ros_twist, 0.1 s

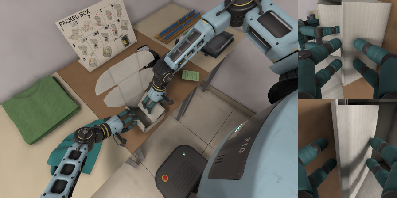R 423 -45 51, 3 23 -97, 9 97 23, 59, tips 19 -35 131, 19 40 131, -19 39 131, -19 -26 131. L 434 77 84, -8 -86 -50, 4 50 -87, 16, tips 19 16 131, 19 -16 131, -19 -16 131, -19 17 131. Base. Camera 209 185 654, 37 -35 -86, -72 -70 -2

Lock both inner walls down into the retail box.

right_twist: {linear: {x: -0.007, y: -0.019, z: -0.010}, angular: {x: -0.19, y: 0.01, z: 0.01}}
right_gripper: {position: 0.059}
right_thumb: {thumb_x: 0.000, thumb_y: 0.000, thumb_z: 0.000}
right_index: {index_x: 0.000, index_y: 0.000, index_z: 0.000}
right_middle: {middle_x: 0.000, middle_y: 0.000, middle_z: 0.000}
right_ring: {ring_x: 0.000, ring_y: 0.019, ring_z: 0.000}
left_twist: {linear: {x: 0.000, y: 0.000, z: 0.000}, angular: {x: 0.00, y: 0.00, z: 0.00}}
left_gripper: {position: 0.002}
left_thumb: {thumb_x: 0.000, thumb_y: 0.000, thumb_z: 0.000}
left_index: {index_x: 0.000, index_y: 0.000, index_z: 0.000}
left_middle: {middle_x: 0.000, middle_y: 0.000, middle_z: 0.000}
left_ring: {ring_x: 0.000, ring_y: 0.000, ring_z: 0.000}
cmd_vel: {linear: {x: 0.000, y: 0.000}, angular: {z: 0.00}}
